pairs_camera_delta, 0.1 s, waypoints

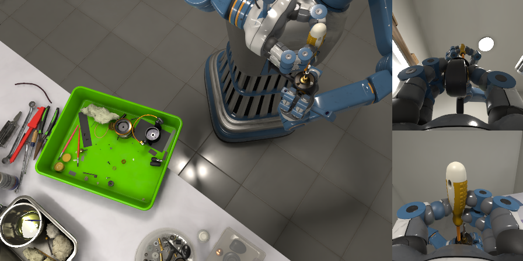R 191 -141 505, 82 53 -23, -54 84 0, 12, tips 0 -18 107, 15 17 109, -15 16 108. L 226 -89 642, -19 -21 -96, 56 -83 7, 22, tips 0 23 115, 15 -22 117, -15 -22 117. Camera 901, 0 -31 -95

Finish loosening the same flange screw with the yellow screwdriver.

R: position x=+1 y=+1 z=+0 rotation rx=-1.8 ry=-2.2 rz=-8.2 grip=-12 thumb thumb_x=+0 thumb_y=+9 thumb_z=-6 index index_x=+0 index_y=-10 index_z=-7 middle middle_x=+0 middle_y=-7 middle_z=-4 | L: position x=-14 y=-3 z=+2 rotation rx=+9.4 ry=+11.0 rz=+47.8 grip=-15 thumb thumb_x=+0 thumb_y=-16 thumb_z=-9 index index_x=-8 index_y=+13 index_z=-7 middle middle_x=+10 middle_y=+12 middle_z=-6
